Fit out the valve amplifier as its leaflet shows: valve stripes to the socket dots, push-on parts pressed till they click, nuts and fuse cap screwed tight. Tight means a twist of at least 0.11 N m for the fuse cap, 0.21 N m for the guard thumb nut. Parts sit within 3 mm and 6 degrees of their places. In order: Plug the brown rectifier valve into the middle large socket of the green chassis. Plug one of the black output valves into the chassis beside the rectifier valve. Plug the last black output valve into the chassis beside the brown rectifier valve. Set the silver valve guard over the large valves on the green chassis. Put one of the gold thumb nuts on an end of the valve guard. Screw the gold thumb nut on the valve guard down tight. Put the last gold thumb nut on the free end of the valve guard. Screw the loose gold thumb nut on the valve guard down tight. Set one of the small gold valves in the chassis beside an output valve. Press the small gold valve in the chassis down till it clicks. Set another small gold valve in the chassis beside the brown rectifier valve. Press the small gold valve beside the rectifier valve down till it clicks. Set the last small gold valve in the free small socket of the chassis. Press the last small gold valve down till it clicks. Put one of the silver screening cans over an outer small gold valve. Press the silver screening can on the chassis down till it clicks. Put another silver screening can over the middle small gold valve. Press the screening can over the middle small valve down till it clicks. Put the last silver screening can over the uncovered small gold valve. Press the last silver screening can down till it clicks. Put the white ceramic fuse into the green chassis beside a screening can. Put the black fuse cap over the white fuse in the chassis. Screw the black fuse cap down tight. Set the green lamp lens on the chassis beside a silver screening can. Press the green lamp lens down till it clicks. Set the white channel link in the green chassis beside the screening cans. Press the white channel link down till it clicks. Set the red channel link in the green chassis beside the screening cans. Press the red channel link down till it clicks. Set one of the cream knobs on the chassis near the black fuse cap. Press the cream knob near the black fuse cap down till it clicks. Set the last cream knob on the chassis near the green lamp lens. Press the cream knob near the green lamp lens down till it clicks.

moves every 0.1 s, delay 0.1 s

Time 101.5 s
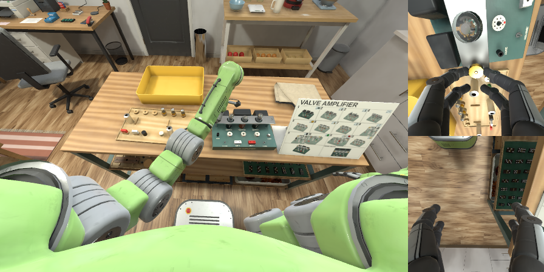C559 R652649272500600500502500600126t518426647i518574647m482574647r482426647e581611252 L517638365483598503481500402024t519520647i518480647m482483646r482516647e487598301

L499499501501515500500t500479492i500527488m500524488r500476488
L500499501500518500500t500469484i500541476m500536476r500464476
L500499501500519500500t500468482i500542473m500532478r500468477
L500499501500519500500t499470484i500541476m500526483r500473483
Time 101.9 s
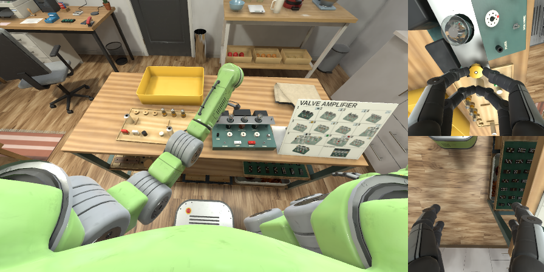C559 R652650272500600500502500600126t518426647i518574647m482574647r482426647e581612252 L517639366484598507460500408020t519517646i518482646m482495641r482505641e486599300

L500499501500518500500t499472485i500539478m500524485r500476485
L501499501500518499500t499473486i500538479m500523486r500476486
L501499501500519499500t499473487i500537480m500523487r500477486
L501499501500519500500m500522487
